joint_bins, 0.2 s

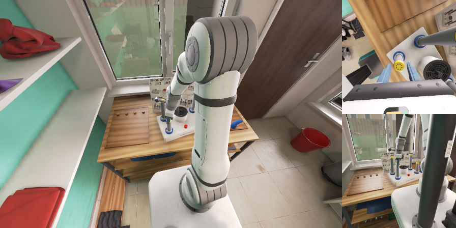R joints -4 15 129 12 33 -73, 457 54 207, 5 12 -99, 92 -38 0, 43. Torso joints 521. Base. Head -12 49. Camera 1 134 790, 64 -13 -75, -20 -98 0

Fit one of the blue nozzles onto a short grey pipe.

128 118 123 124 143 133 101 128 128 128 128 128 128
